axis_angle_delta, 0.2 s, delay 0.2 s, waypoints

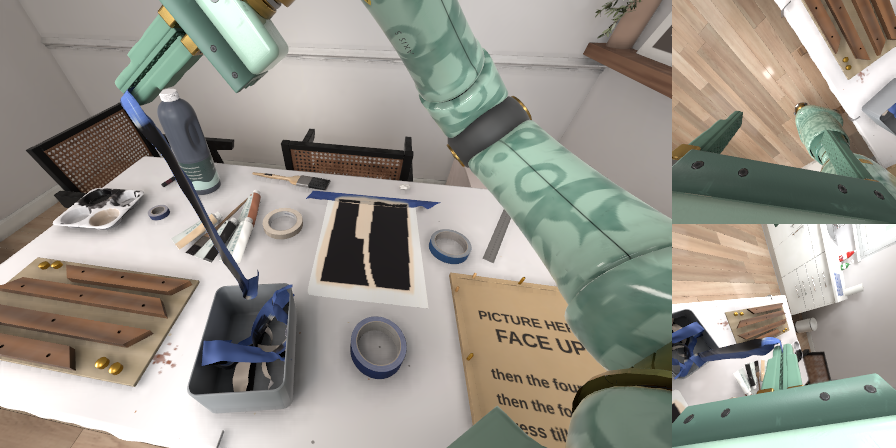R 488 -12 1195, 34 74 -58, 42 43 80, 1. L 386 432 1091, 0 0 -100, 0 -100 0, 110. Base. Head -29 44. Camera 184 -39 1271, 63 -35 -69, -48 -88 0

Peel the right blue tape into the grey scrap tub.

right position: 0.5 0.0 -8.1; rotation: -0.94 0.34 -0.04 7.3; gripper: 0.0
left position: 0.0 0.0 0.0; rotation: -0.49 0.82 0.30 0.1
base: 0.0 0.0 0.0
